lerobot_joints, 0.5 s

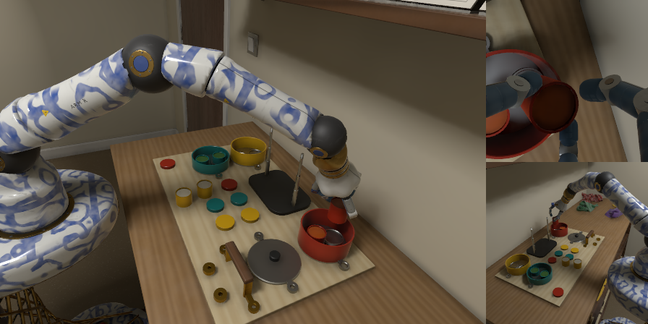R joints 20 55 -20 61 51 49 -8, 720 -266 141, 54 11 -84, 58 -77 27, 40, tips 0 -32 146, 18 10 143, -27 17 146. Torso joints 581. Base. Camera 242 -639 589, 39 74 -54, 90 -44 5
{"j1.pos": 19.6, "j2.pos": 54.8, "j3.pos": -19.7, "j4.pos": 61.1, "j5.pos": 51.3, "j6.pos": 49.3, "j7.pos": -8.3, "grip.pos": 28, "thumb_x.pos": 0.0, "thumb_y.pos": -32.4, "thumb_z.pos": 146.1, "index_x.pos": 17.8, "index_y.pos": 10.4, "index_z.pos": 143.0, "middle_x.pos": -26.6, "middle_y.pos": 17.3, "middle_z.pos": 145.9, "t1.pos": 580.9, "forward.pos": 0.0, "left.pos": 0.0, "turn_left.pos": 0.0}

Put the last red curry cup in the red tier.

{"j1.pos": 19.9, "j2.pos": 55.4, "j3.pos": -19.0, "j4.pos": 61.4, "j5.pos": 52.3, "j6.pos": 47.3, "j7.pos": -9.0, "grip.pos": 18, "thumb_x.pos": 0.0, "thumb_y.pos": -24.2, "thumb_z.pos": 143.7, "index_x.pos": 18.3, "index_y.pos": 10.4, "index_z.pos": 142.6, "middle_x.pos": -20.2, "middle_y.pos": 6.7, "middle_z.pos": 142.8, "t1.pos": 580.9, "forward.pos": 0.2, "left.pos": 0.1, "turn_left.pos": 0.0}
